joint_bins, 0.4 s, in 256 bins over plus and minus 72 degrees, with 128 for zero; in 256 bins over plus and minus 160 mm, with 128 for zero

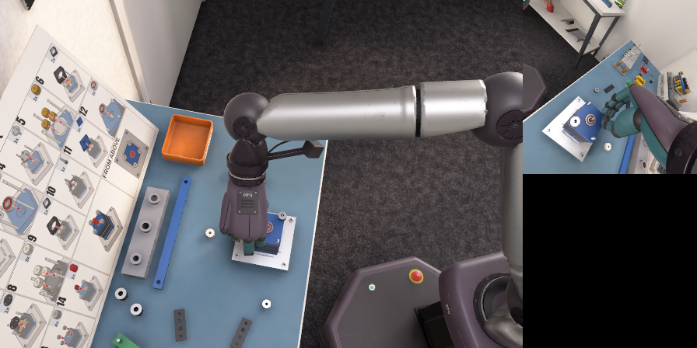R joints 67 46 47 73 4 81 -104, 491 -233 107, 0 -1 -100, 24 97 -1, 7, tips 15 35 124, 24 56 125, 7 58 126, -10 43 56, -22 42 51. Torso joints 609. Base. Camera 584 14 925, -15 -40 -91, -97 24 6

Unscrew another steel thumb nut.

108 140 131 106 96 168 74 0 128 128 128 128 128 128 128 128 128 128 128 128 128 128 128 128 128 128 128
